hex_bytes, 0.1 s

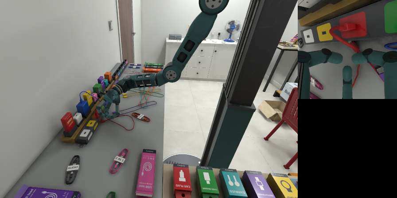R -234 543 678, -33 81 -48, 65 56 51, 20, tips 0 -19 136, 15 9 136, -16 9 136. Base. Camera 580, 1 53 85, 100 -1 0

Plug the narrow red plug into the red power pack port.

7D381982483E778831DE5800800800800800800800800800800800800
